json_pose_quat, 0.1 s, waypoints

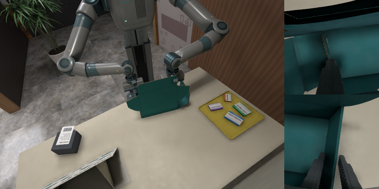R 523 -111 41, 26 6 -96, 1 -100 -6, 33. L 549 109 76, 0 0 -100, 0 -100 0, 0. Base. Camera 1138 -107 790, -67 3 -74, 20 97 -14
{"right": {"position": [0.523, -0.111, 0.041], "rotation": [0.028, -0.991, 0.000, -0.130], "gripper": 0.033}, "left": {"position": [0.549, 0.109, 0.076], "rotation": [0.001, 1.000, 0.002, 0.001], "gripper": 0.000}, "base": [0.000, 0.000, 0.000]}

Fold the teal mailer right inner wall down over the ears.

{"right": {"position": [0.523, -0.114, 0.035], "rotation": [0.003, -0.991, -0.003, -0.131], "gripper": 0.032}, "left": {"position": [0.549, 0.111, 0.069], "rotation": [0.001, 1.000, -0.001, 0.000]}}
